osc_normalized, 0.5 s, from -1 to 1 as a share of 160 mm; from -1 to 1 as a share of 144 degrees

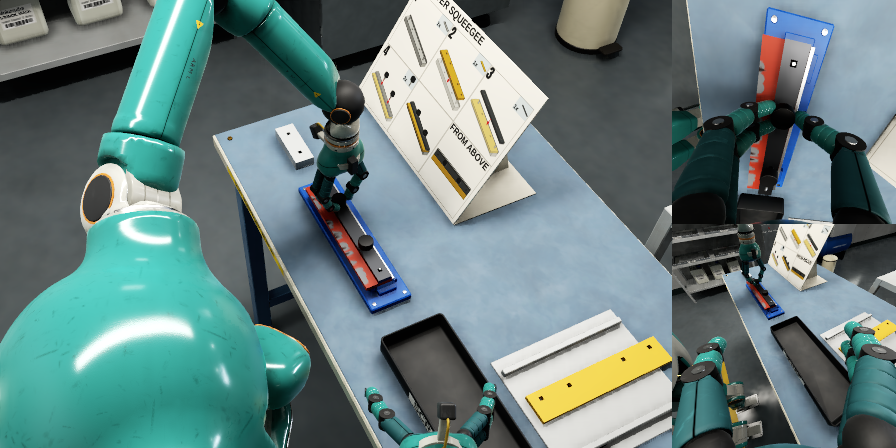R 335 -46 243, 24 86 -45, 96 -26 2, 126, tips 0 -75 146, 12 74 147, -12 74 147. L 337 456 71, -1 1 -100, 93 36 0, 18, tips 0 19 146, 12 -17 147, -12 -16 146. Base. Camera 114 -440 1120, 15 62 -77, 97 -23 1

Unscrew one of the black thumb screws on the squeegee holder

[0.000, 0.000, 0.000, 0.000, 0.000, 0.000, -1.00, 0.000, 0.000, 0.000, 0.000, 0.000, 0.000, 0.000, 0.000, 0.000, -0.004, 0.007, 0.008, 0.002, -0.006, 0.418, 0.94, 0.000, 0.000, 0.000, 0.000, 0.000, 0.000, 0.000, 0.000, 0.000, 0.000, 0.000, 0.000]
